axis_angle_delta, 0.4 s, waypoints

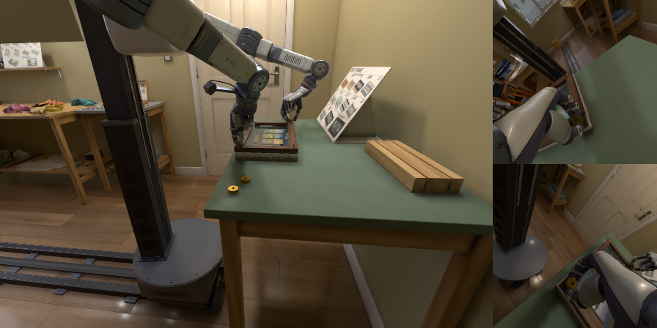R 313 -203 865, 0 -2 -100, -19 98 -2, 17, tips 14 30 124, 24 63 125, 7 62 125, -10 43 56, -22 42 51. L 555 97 864, 0 0 -100, 99 -12 0, 17, tips 15 -30 124, 24 -62 126, 6 -62 125, -10 -43 56, -22 -42 51. Base. Camera 303 -887 1078, 4 92 -40, 100 -6 -3

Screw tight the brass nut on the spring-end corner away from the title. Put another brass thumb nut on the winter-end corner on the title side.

right position: -0.2 0.1 0.0; rotation: 0.02 -0.01 -1.00 36.1; gripper: 0.2; thumb: 0.4 2.0 -0.7; index: -0.2 -0.9 -0.3; middle: -0.1 -1.1 -0.5; ring: 0.0 -0.1 0.0; little: 0.0 0.0 0.0
left position: 0.0 0.0 0.1; rotation: 0.81 -0.46 0.36 0.2; gripper: 0.3; thumb: 0.1 -2.0 -0.7; index: -0.2 1.2 -0.4; middle: 0.1 0.8 -0.4; ring: 0.0 0.0 0.0; little: 0.0 0.0 0.0
base: 0.0 0.0 0.0
